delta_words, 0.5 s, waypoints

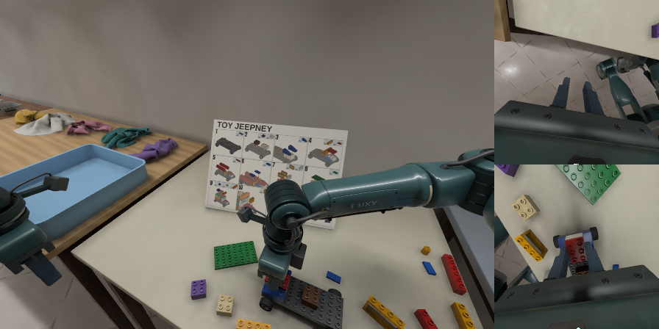R 63 428 233, 1 100 1, 42 -1 91, 31. L -350 343 194, 0 100 0, 89 0 -46, 26. Base. Camera 492, 0 53 85, 100 0 0

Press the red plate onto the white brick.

R right 0 open 15 L right 0 B500500500
